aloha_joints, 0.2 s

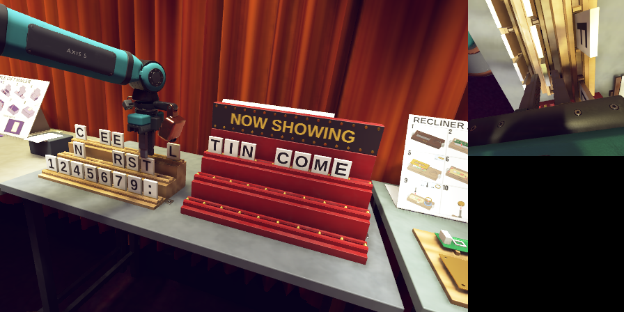R joints 30 -12 115 0 77 72, 465 -237 129, -1 0 -100, 98 -21 0, 20. Camera -261 -570 400, 94 9 -32, 12 -99 9
[0.529, -0.206, 2.000, -0.003, 1.349, 1.250, 0.18]

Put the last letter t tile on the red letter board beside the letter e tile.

[0.531, -0.201, 2.035, -0.001, 1.307, 1.248, 0.18]
